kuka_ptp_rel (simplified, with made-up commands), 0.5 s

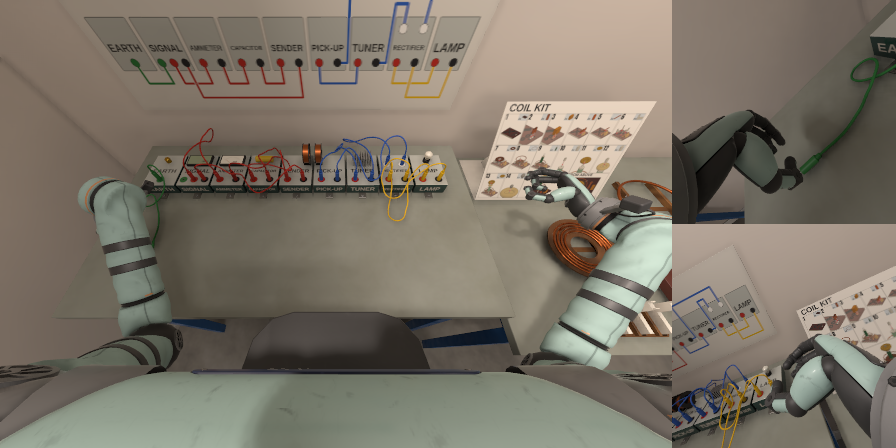R joints 5 23 44 108 105 -90 56, 429 -411 196, 40 85 -34, 91 -42 0, 11, tips 15 23 91, 14 56 91, 5 36 62. L joints 13 18 25 109 31 -142 117, 358 514 60, 0 0 -100, 10 -100 0, 11, tips 15 -23 90, 15 -56 91, 5 -36 63. Torso joints 286. Base. Head 0 55. Camera 105 -1 577, 50 0 -86, 0 -100 0

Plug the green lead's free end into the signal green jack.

R: GRIP(11.1)
L: PTP_REL {A1 -4.25, A2 2.73, A3 -5.77, A4 -5.80, A5 -2.12, A6 10.46, A7 2.56}
L: GRIP(10.8)
